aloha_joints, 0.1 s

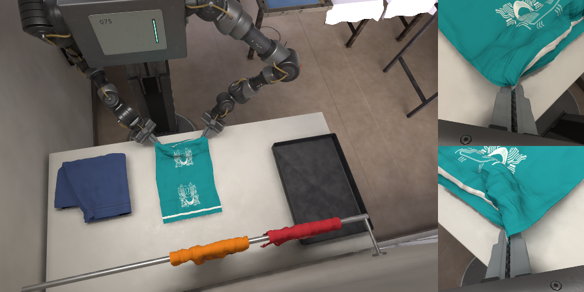R joints -26 -1 -23 108 -15 -52 -15, 280 -3 838, 37 48 -79, 75 -66 -5, 2. L joints 37 55 -119 113 20 -25 49, 281 223 839, 35 -51 -79, -76 -64 8, 3. Torso joints 926. Base. Camera 865 95 2089, -38 14 -91, 19 98 7
[0.652, 0.960, -2.084, 1.966, 0.341, -0.443, 0.850, 0.02, -0.452, -0.021, -0.409, 1.887, -0.259, -0.902, -0.265, 0.02, 0.926, 0.000, 0.000, 0.000]

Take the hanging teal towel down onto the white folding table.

[0.647, 0.962, -2.085, 1.972, 0.350, -0.446, 0.840, 0.05, -0.459, -0.019, -0.412, 1.893, -0.255, -0.900, -0.269, 0.02, 0.926, 0.001, 0.000, 0.002]
